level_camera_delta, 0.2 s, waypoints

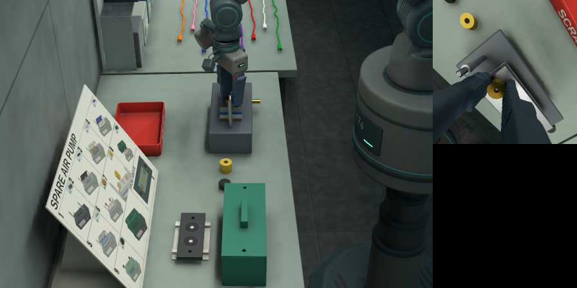R 4 1015 1540, 0 100 0, -56 0 83, 23. Camera 1146, -1 60 80, 100 2 0

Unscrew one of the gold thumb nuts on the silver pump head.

R498499498500474500477
